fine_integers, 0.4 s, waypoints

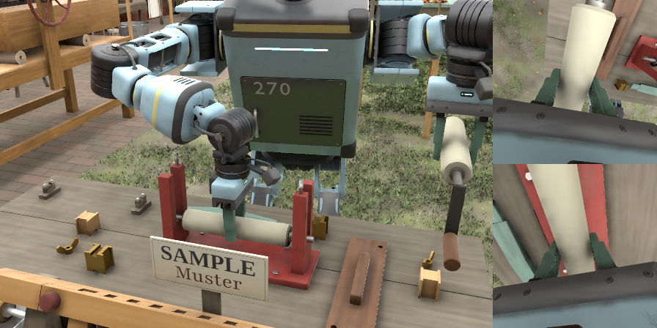R 501 -66 72, 0 1 -100, 99 -13 0, 44. L 529 314 270, -1 -1 -100, -13 -99 1, 44. Base. Camera 1338 129 581, -90 -18 -39, -19 98 -1
50058,-6638,7205,-23561,-20665,-44,4353,52948,31357,26989,31230,-2013,-110,4357,0,0,0

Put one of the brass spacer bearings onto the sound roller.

49962,-6657,7105,-23554,-20653,-55,5954,52865,31337,27278,31235,-2011,-127,3360,15,-11,1
